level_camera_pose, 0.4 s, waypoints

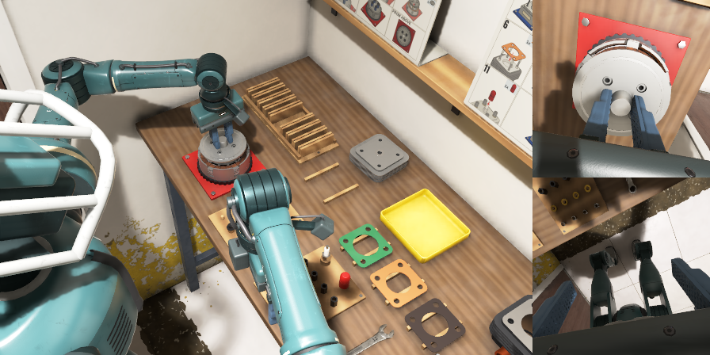R -9 759 454, 0 100 0, 32 0 -95, 110. L -107 952 954, 5 100 4, -86 6 -50, 23. Base. Camera 1047, 0 75 66, 100 0 0
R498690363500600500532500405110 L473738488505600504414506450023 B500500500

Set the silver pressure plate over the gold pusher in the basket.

R498690364 L473739488504600504414506449000 B501500500
